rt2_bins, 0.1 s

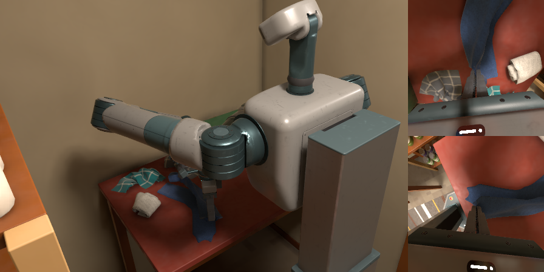R 307 140 75, -10 6 -99, 85 -51 -12, 3. L 588 93 79, 23 6 -97, -25 97 0, 5. Base. Camera -520 660 980, 73 -46 -50, -56 -82 -7

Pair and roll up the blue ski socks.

0 128 132 122 128 125 128 255 128 133 122 128 128 128 252 128 128 128
